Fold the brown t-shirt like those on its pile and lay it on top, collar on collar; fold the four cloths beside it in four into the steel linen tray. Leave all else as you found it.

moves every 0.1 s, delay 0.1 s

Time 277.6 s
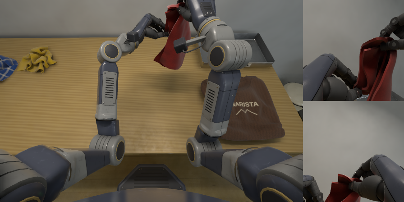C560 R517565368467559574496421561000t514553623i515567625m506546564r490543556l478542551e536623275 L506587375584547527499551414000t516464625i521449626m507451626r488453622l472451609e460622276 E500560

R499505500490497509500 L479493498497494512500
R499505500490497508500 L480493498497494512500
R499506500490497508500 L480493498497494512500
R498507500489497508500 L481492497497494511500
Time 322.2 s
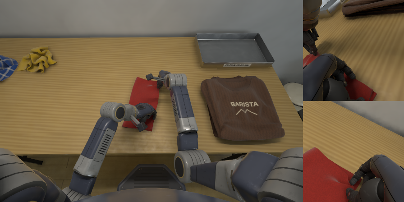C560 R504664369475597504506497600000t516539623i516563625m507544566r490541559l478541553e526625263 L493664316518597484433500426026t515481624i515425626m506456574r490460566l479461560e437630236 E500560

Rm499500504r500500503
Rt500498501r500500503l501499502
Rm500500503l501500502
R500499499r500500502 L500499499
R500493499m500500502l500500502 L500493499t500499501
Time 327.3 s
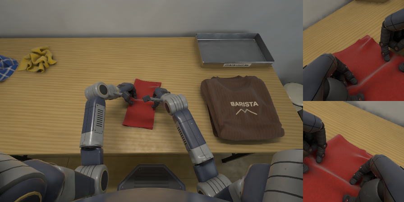C560 R497665343469595502502498600010t516527625i516561626m507543574r490540566l478539559e543630244 L472665348530595491464502407009t516472625i516441626m506456574r490460566l479461560e447630253 E500560

Rt499506499i501492499 Lt498495500i500506500
Rt499505500 Lt498495500i500506500
Rt499504499i501493498 Lt499494499i501507499
Rt500520494i503478491m500500498r500501498l501500499 Lt499498499i501508498
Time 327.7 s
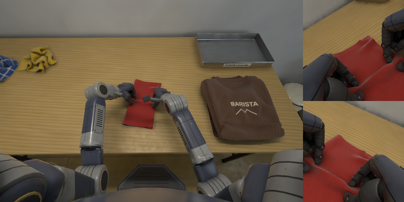C560 R497665343469595502502498600006t516529625i516557626m507543574r490540566l478539559e543630244 L472665348530595491464502407006t516471625i516445627m506456574r490460566l479461560e447630253 E500560

Rt502534486i506466482m500500497r500500497l501500497 Lt500485496i503514495m500500499r500500499l500500499
Rt503537482i504465478m500500497r500500497 Lt501471489i505527487m500500497r500500497l500500497
Ri500469480m500500497r500500497 Lt503458481i508538477
Rt504536482i505467479m500500497r500500497l500500498 Lt503459480i507538476m500500497r500500497l501500497
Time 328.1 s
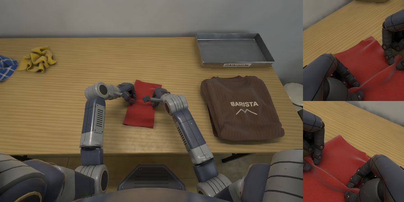C560 R497665343469595502502499600000t515534624i518550624m507544571r490540563l479540556e543630244 L472665348530595491464502407001t517468624i517448626m506456572r490460564l479461558e448630253 E500560

Rm500500497r500500497l501501498 Lt503461481i508538476m500500497r500500497l501499497
Rt505537482i507465479m500500497r500500497l501501498 Lm500500497
Ri508465478m500500497r500501497l500501498 Li508539476m500500497r500500497l500500498
Rt505538481i508464478m500500497l500500498 Lt502462481m500500497r500500497l500500498
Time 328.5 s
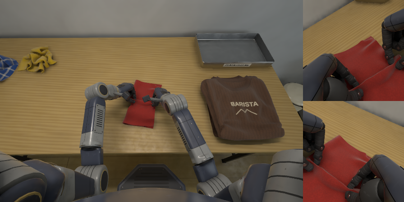C560 R497665343468595502502498600000t515533624i517550625m507544567r490540559l479541554e543630244 L472665348530595491464502407000t518466624i516447626m506456569r490460560l479460555e447630253 E500560

Rt505539480i508464477m500500497r500501497l500500498 Lm500500497l500500498
R502501498l500501498 L500501499t502462480i509540475m500500497r500499498l500499498
R502499498t505540480m500501498r500501498 L499498499t502461480m500500497l500499498
R502494499 L499493499r499499499
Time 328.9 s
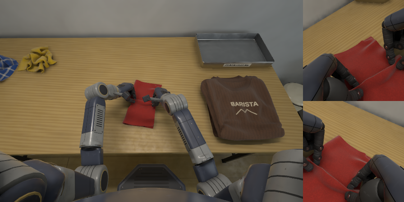C560 R497665343469595502502499600000t515532624i517549625m507544564r490541557l478541551e543630244 L472665348530595491464502407000t518465624i516447626m506456565r491459558l479459552e447630253 E500560

R502489499t505541480m500501499r499502499 L499489499m500499498r499499499l500499499
R501485499 L499485498i509541474
R501483498i508464476 L499483499r500499499
R501483499 L500483499r500499499
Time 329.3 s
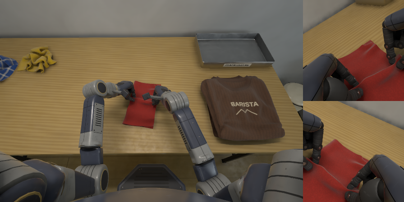C560 R498659342469595502502499600000t515533624i517549625m507545563r490543556l478542551e542630244 L472659347530595491464502407000t519464624i516447626m506455563r490458557l478458551e448630254 E500560

R501485499 L500485499r500498499
R501489499 L500488500
R500491499 L499491500
R500495499
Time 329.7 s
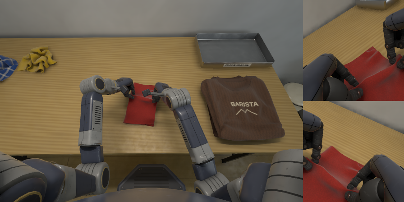C560 R498654342469595502502499600000t515533624i517549625m507545563r490543556l478542551e541630245 L472654347530595491464502407000t519464624i516447626m506455563r490457556l478458551e448629255 E500560

L500498499
hold
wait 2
R501495499501499500500 L500495499501499500500
R501489500 L500490499502499500500
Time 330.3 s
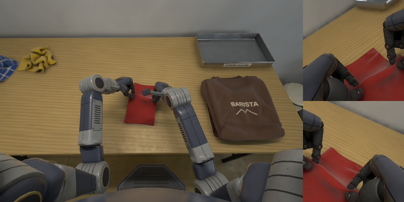C560 R498653342469595502502499600000t515533624i517549625m507545563r490543556l478542551e541630245 L472653347530595491464502407000t519464624i516447626m506455563r490457556l478458551e448629255 E500560

R501484500502499499500 L500484499502499500500
R502480501503499499500 L500479500503499500500
R502476502504499500500 L501475501503499500500
R503474502504498500500 L502474501504499499500
